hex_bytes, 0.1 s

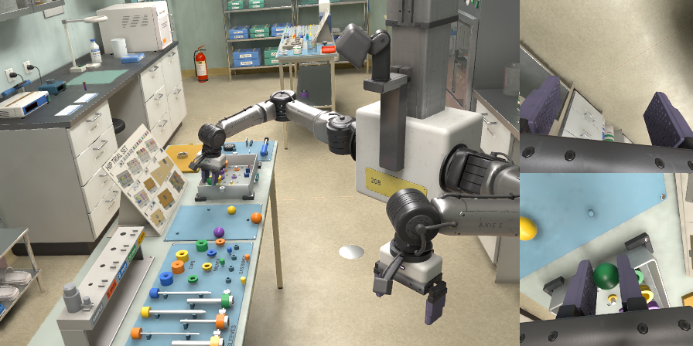R -241 757 1632, -16 98 6, -92 -17 36, 26. L 218 599 719, 0 100 0, -63 0 78, 94. Base. Camera 864, -3 42 91, 100 8 0

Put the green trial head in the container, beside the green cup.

6D97CA81E800800800D39800800800800800800000800800800
